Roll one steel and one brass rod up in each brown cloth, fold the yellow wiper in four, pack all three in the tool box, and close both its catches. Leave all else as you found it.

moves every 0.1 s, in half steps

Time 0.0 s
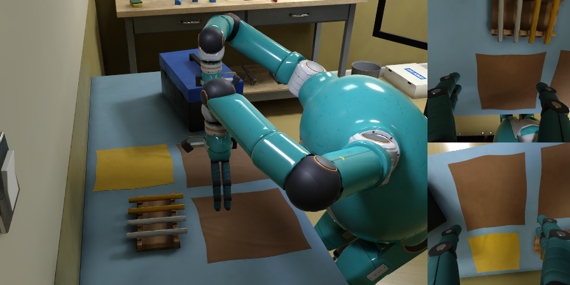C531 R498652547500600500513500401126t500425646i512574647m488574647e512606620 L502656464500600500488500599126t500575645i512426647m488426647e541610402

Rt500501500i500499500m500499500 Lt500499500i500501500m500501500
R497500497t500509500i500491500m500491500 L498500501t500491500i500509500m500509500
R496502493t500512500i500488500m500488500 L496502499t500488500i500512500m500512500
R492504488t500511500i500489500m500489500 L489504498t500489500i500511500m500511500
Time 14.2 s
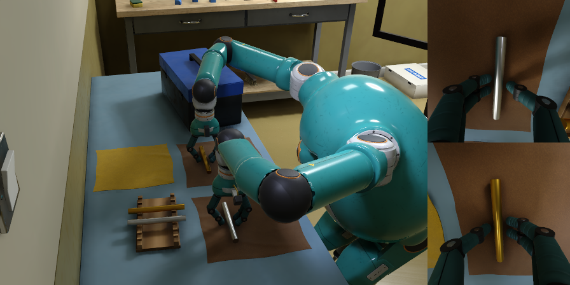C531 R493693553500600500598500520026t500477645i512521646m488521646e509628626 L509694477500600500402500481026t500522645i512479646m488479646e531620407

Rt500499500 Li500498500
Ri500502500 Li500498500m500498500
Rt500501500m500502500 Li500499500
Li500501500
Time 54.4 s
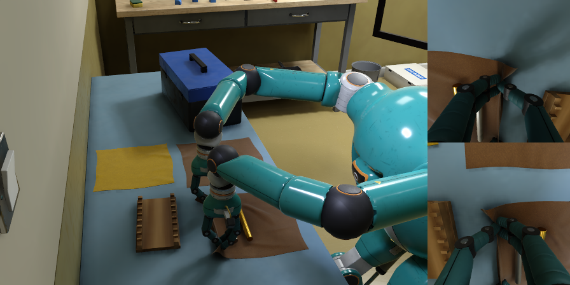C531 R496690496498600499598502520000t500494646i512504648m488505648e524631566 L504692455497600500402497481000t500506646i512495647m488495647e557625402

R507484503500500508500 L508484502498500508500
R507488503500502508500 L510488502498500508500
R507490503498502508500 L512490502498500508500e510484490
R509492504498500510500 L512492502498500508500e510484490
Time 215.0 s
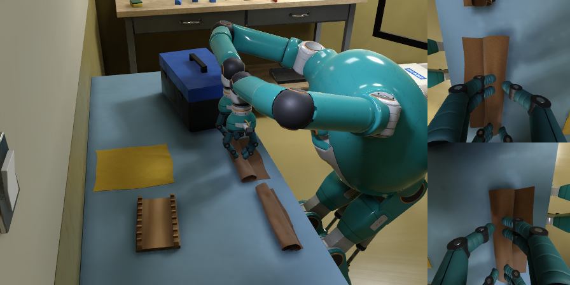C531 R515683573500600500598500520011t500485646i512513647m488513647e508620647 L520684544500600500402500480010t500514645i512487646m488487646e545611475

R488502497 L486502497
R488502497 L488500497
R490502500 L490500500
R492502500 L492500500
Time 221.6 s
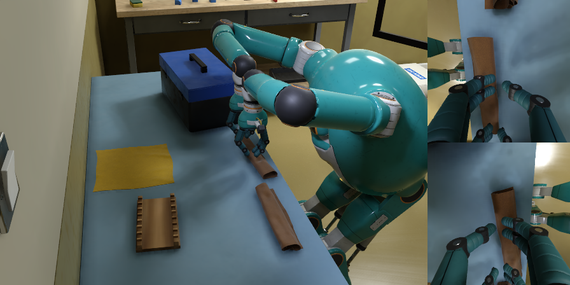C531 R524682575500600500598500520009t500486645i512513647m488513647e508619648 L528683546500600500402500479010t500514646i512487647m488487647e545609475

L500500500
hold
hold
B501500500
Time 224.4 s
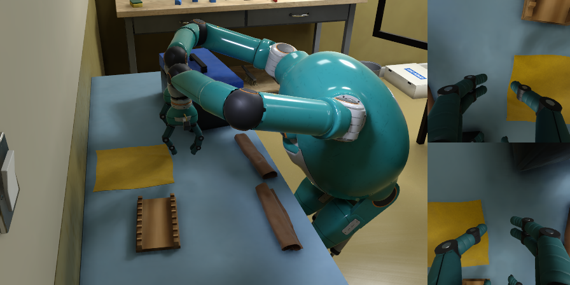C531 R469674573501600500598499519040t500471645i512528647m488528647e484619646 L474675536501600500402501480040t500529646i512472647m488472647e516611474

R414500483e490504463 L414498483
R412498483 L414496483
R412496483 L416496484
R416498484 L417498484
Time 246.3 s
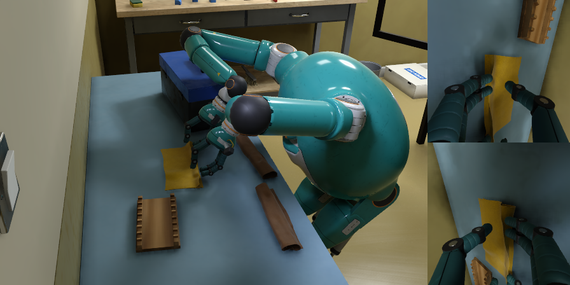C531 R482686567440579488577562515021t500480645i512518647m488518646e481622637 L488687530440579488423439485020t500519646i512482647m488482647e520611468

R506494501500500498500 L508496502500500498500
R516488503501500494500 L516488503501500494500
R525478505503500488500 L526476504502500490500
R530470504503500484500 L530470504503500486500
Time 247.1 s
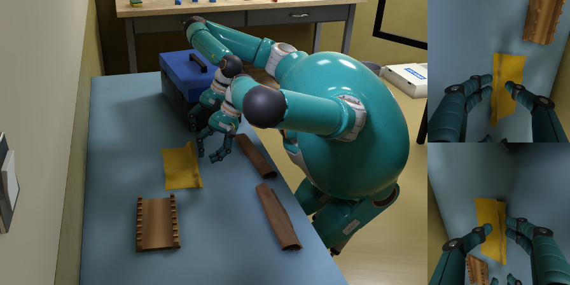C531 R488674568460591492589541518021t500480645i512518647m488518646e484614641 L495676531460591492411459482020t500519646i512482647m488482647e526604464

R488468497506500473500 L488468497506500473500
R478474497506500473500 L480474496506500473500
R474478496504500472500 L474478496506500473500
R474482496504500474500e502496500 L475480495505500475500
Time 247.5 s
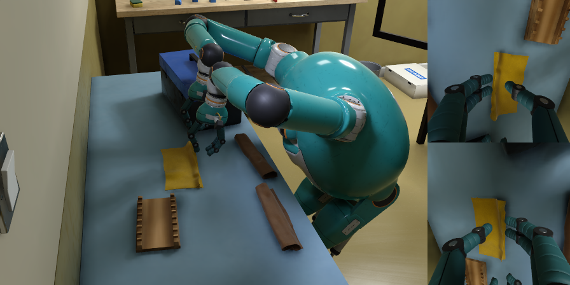C531 R484669567480598496596521519021t500480645i512518647m488518646e484613643 L491670530479598496404479481020t500519646i512482647m488482647e528603463

R478484495505500478500 L478484495505500478500
R482488496503500484500 L482488496504500482500
R488494497503500488500 L488492497503500488500
R492496498502500492500 L492494500502500492500
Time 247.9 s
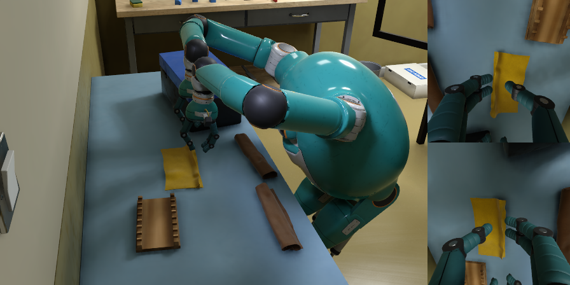C531 R481667567491600498598509520021t500480645i512518647m488518646e484613642 L488668530491600499402491480020t500519646i512482647m488482647e527604463

R496496499
hold
hold
hold
R496506499t500505500i500495500m500495500 L497504497t500495500i500506500m500506500
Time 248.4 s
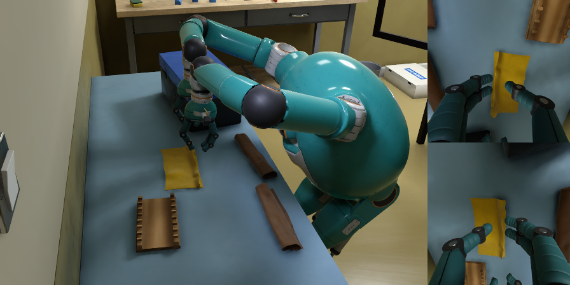C531 R481666567492600498598509520021t500480645i512518647m488518646e484613642 L488668530492600499402492480020t500519646i512482647m488482647e527604464

R492512500500502498500 L491512496500500498500
R484522499501502496500t500505500i500495500 L485520493501502496500t500495500i500506500m500506500
R478528499501500494500t500505500i500495500m500495500 L479528491501502496500t500495500i500506500m500506500
R476534499501500494500t500505500i500495500m500495500 L473534490501500494500t500495500i500506500m500506500
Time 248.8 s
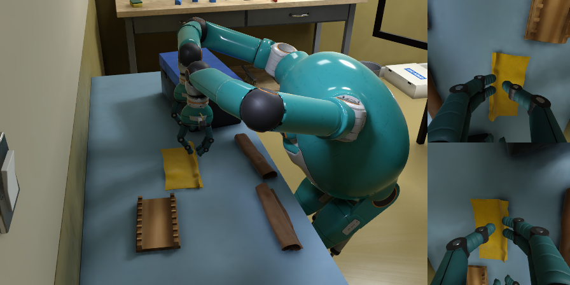C531 R478670566494600499598506519010t500486645i512513647m488513647e483616641 L485672528494600499402494481008t500513646i512488647m488488647e525606464

R473536500501502494500t500505500i500495500m500495500 L472536490501500494500t500495500i500506500m500506500
R471538500501502494500t500505500i500495500m500495500 L473536490501502494500t500495500i500506499m500506499
R472538498501502494500t500505500i500495500m500495500 L473536490501502494500t500495500
R476540499t500501500i500499500m500499500 L476538489t500497499i500503499m500503499e488516508
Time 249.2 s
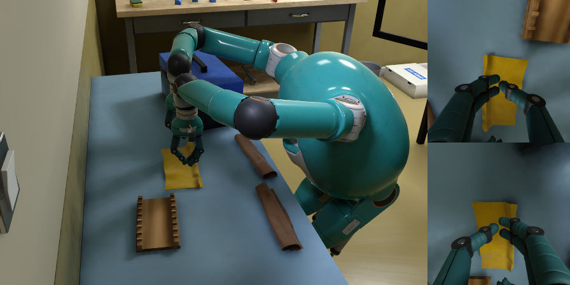C531 R472678566499600500598501518000t500492645i512507647m488507647e482621640 L479679526499600500402499482000t500507646i512495647m488495647e522612465

R480542500500500498500t500504499i500497499m500497499 L482542490500500498500t500494497i500505498m500505498
R485540501t500507497i500494498m500494498 L485540493t500492496i500507497m500507497
R489538502t500509496i500493497m500493497e498514500 L489540494m500507497
R498532502e499510504 L499532496t500499500i500502500m500502500
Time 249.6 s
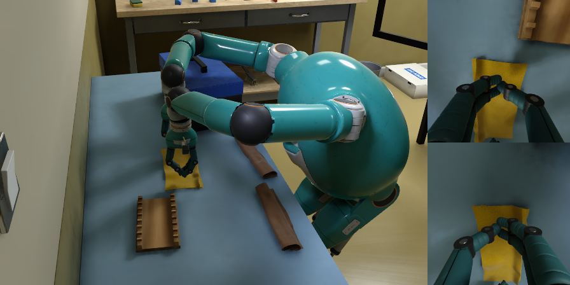C531 R469686566500600500598500518000t500495645i512505646m488505646e481625640 L476687525500600500402500482000t500505644i512497646m488497646e520616465

R506524501t500501500i500499500m500499500e500506502 L508522500500500500500i500501500
R510516502i500499500 L510516500
R508506502 L508508502m500501499
R506504501t500502499i500498499 L506504501
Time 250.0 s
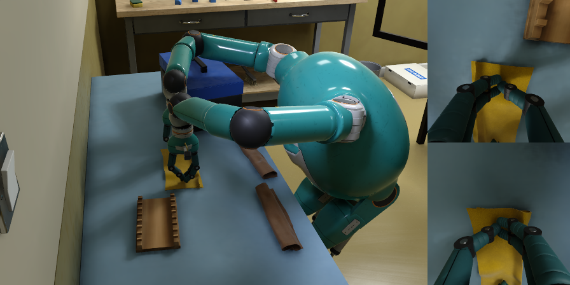C531 R470690567500600500598500518000t500495645i512505646m488505646e481626640 L477692524500600500402500482000t500506645i512497646m488497647e520617465

Rm500498499
Lt500498499
Lm500502499
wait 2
Lt500498499i500502499
hold
R502500498 L502500500
R506500499 L504500501
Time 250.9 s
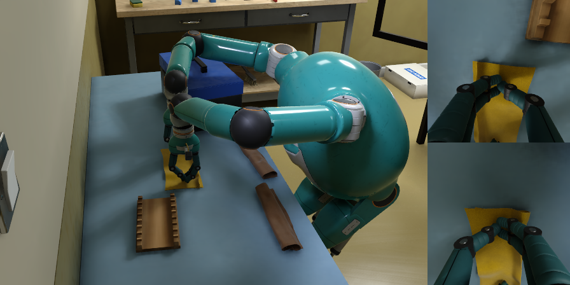C531 R471691567500600500598500518000t500495645i512504646m488504646e481627640 L478692525500600500402500482000t500506645i512497646m488497646e520617464

R512500503 L510500502
R516500503 L514500503
R518500504 L514500503
R520500502 L514502503
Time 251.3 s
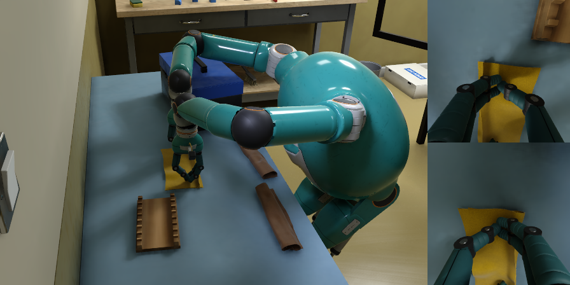C531 R474691567500600500598500518000t500495645i512504646m488504646e481626641 L481692525500600500402500482000t500506645i512497646m488497646e521617464

R520500502t500505498i500496499m500496499 L516502503
R520500504t500507497i500494498m500494498 L516500501
R518500504 L516500501
R518502502t500507496i500494497 L514500503
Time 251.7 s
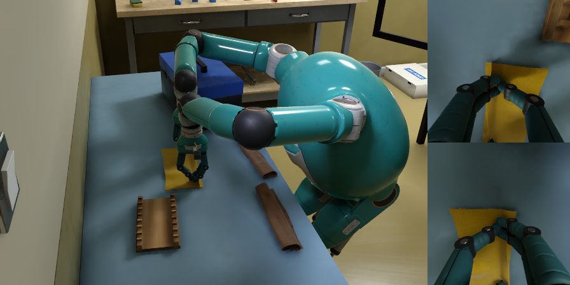C531 R478691568500600500598500518000t500496645i512503646m488503646e481626642 L484692526500600500402500482000t500506645i512497646m488497646e522617463

R516502501t500507497 L512502503m500503499
R514500503 L512500503t500495497i500504498m500505498
R510500502 L508500502t500492496i500506497m500507497
R506500501 L506500501
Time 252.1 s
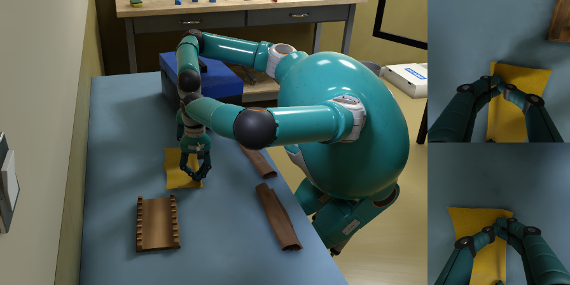C531 R481691568500600500598500518000t500496645i512503646m488503646e481626643 L486692526500600500402500482000t500505644i512497646m488498646e522616462

Lt500493497i500506498
hold
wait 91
R502500500
R504502501 L502502500
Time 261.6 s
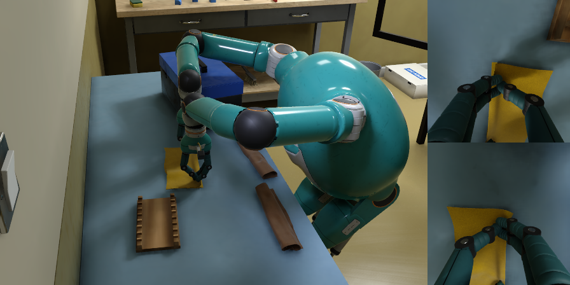C531 R481691568500600500598500518000t500496645i512503646m488503646e481626643 L486692526500600500402500482000t500505644i512498646m488498646e522616462

R504504501 L504504501
R504506501 L504504501
R506504499 L504504499
R506504499 L504504499
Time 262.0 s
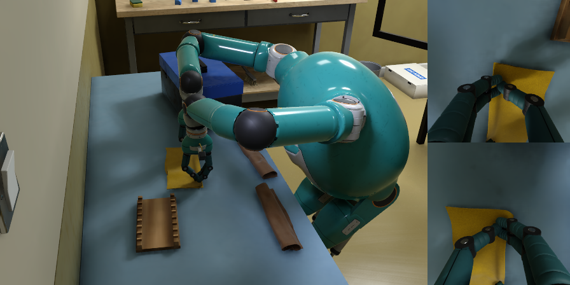C531 R483692568500600500598500518000t500496645i512503646m488503646e481627643 L487693526500600500402500482000t500505644i512498646m488498646e522617462

L504502501
R502502500 L504502501
R502502500
hold
hold
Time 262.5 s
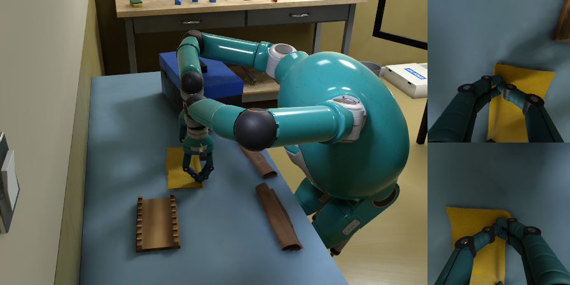C531 R483692569500600500598500518000t500496645i512503646m488503646e481627643 L488694526500600500402500482000t500505644i512498646m488498646e522617462

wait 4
R500492500t500505497i500496498m500496498 L500498500t500494497i500503498m500504498
R500482500t500495500i500506500m500506500 L500492500t500503500i500495500m500496500
R500474500500502500500t500481501i500518501m500518501 L500486500t500514501i500484501m500485501
R498470498500506500500t500478501i500523501m500522501 L500482500t500519501i500481501m500481501
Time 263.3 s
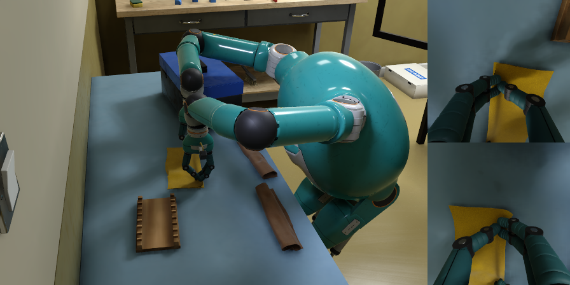C531 R483689569500600500598500517000t500491645i512508646m488508646e481626643 L488692526500600500402500482000t500508645i512494646m488494646e523616462

R497474493500514500500t500480501i500520501m500520501 L500478498i500483501m500483501
R496480489500522500500e501484488 L501474494
R495482485500530500500e499484484 L503470486
R496482483500536500500e499486484 L505470478
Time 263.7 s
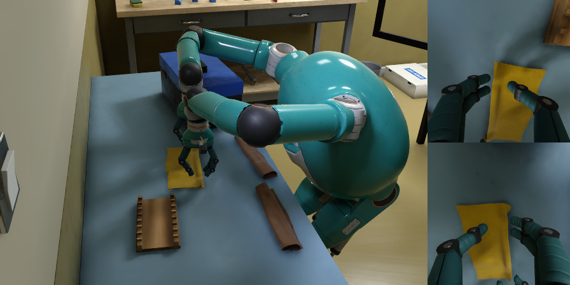C531 R482684566500600500600500502039t500472646i512528647m488528647e481622641 L488686525500600500402500482029t500524645i512477647m488478647e525613460

R496484483500538500500e499490485 L506470473
R494484482500538500500e499488484 L506470471
R494480480500538500500 L506468471
R494482480500538500500 L506470471
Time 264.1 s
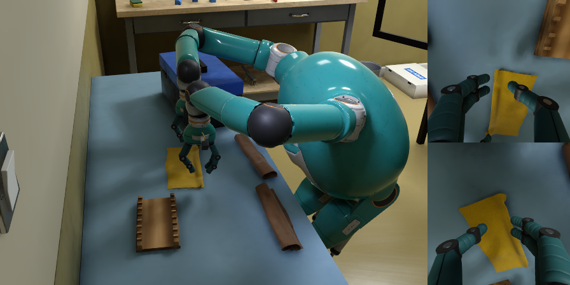C531 R481680562500600500597500474040t500471646i512528647m488528647e481619637 L489680519500600500402500482030t500524645i512477647m488477647e530611456

R496488483500538500500 L507474469
R496492483500538500500 L507476467
R494498480500538500500 L510482465
R494500480500540500500 L512488462e531492478
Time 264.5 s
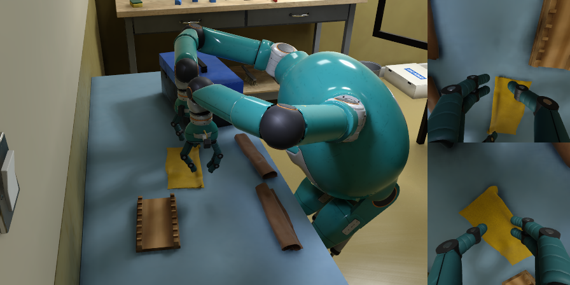C531 R480678558500600501585500448040t500471646i512528647m488528647e481619633 L491675512500600500402500482030t500524645i512477647m488477647e536610451

R496500481500540500500 L512492462
R496500481498538502500 L510492461
R496502481500538502500e501490484 L513492460
R494500480500538500500 L513492460
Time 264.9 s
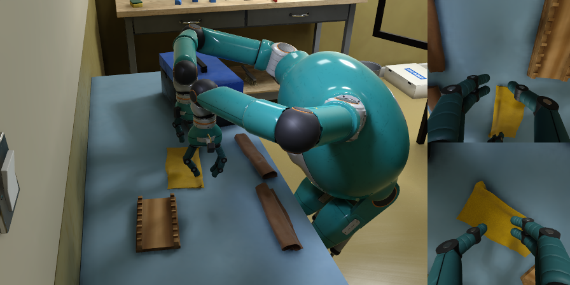C531 R479679555500600500569500428040t500471646i512528647m488528647e481617629 L493673504500600500402500482030t500524645i512477647m488477647e543609446

R496498481500538500500 L513492460
R496500481500538500500 L511492459
R496500483500536500500 L510492461
R496500483500532500500 L510492465
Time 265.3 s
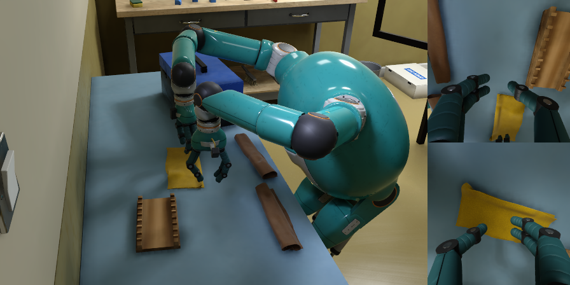C531 R478679550500600501543500410040t500471646i512528647m488528647e481617624 L496671494500600500402500482030t500524645i512477647m488477647e550610442

R497500485500530500500 L511494470
R497500487498526500500 L508494473
R496500489498522500500 L507494477
R496500491500520500500 L507496479
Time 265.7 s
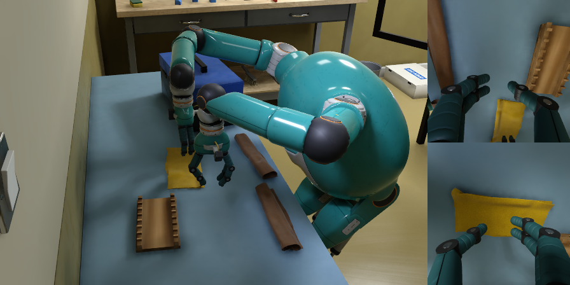C531 R477678547500600500524500403040t500471646i512528647m488528647e481617622 L498670489500600500402500482030t500524645i512477647m488477647e555611439

R498500491500518500500 L506498483
R499500494500512500500e502494492 L505498487
R499500496500508500500 L502498490
R498500498500506502500 L502498492
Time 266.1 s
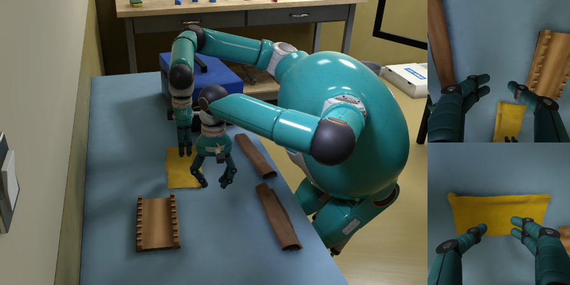C531 R477678546500600500514500401040t500471646i512528647m488528647e481616620 L499669485500600500402500482030t500524645i512477647m488477647e558611438

hold
R500500498
hold
hold
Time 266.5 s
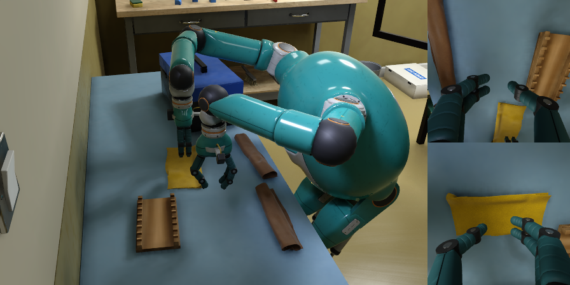C531 R477679546500600500513500401040t500471646i512528647m488528647e481616620 L499669485500600500402500482030t500524645i512477647m488477647e558611438

R502504500
R502512502
R503520503498502500500
R506526501
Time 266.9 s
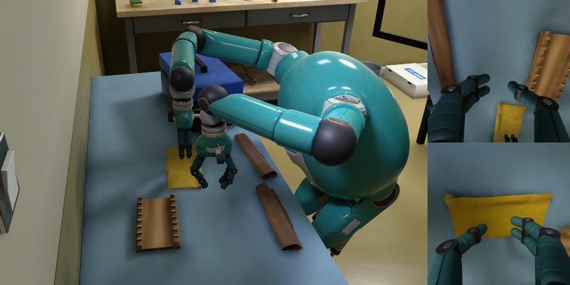C531 R477681546500600499512499401040t500471646i512528647m488528647e481617620 L499669485500600500402500482030t500524645i512477647m488477647e558611438

R505528503498502500500
R505530503
R505530503
R506528501498500500500
